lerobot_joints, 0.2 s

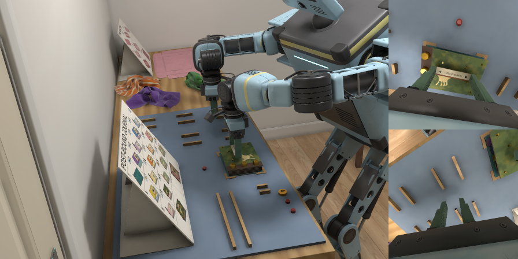R joints 105 53 -74 123 86 -99 100, 427 -226 104, 0 0 -100, 52 85 0, 29. L joints 125 11 -104 95 -85 77 64, 469 -7 67, 0 0 -100, -31 -95 0, 79. Torso joints 380. Base. Camera 1072 1084 763, -35 -83 -44, -90 43 -9
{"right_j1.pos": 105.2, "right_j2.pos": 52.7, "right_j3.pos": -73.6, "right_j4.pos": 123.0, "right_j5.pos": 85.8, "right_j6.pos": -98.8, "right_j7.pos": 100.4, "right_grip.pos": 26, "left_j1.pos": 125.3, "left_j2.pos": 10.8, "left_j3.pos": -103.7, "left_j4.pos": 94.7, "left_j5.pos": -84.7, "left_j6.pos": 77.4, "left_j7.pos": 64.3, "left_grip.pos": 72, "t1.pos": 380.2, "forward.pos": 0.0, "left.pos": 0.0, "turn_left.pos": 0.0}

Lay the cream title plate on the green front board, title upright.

{"right_j1.pos": 105.2, "right_j2.pos": 52.7, "right_j3.pos": -73.6, "right_j4.pos": 123.0, "right_j5.pos": 85.8, "right_j6.pos": -98.8, "right_j7.pos": 100.4, "right_grip.pos": 26, "left_j1.pos": 124.9, "left_j2.pos": 9.9, "left_j3.pos": -103.6, "left_j4.pos": 92.3, "left_j5.pos": -84.6, "left_j6.pos": 77.5, "left_j7.pos": 63.3, "left_grip.pos": 64, "t1.pos": 380.2, "forward.pos": -0.1, "left.pos": 0.1, "turn_left.pos": 0.0}
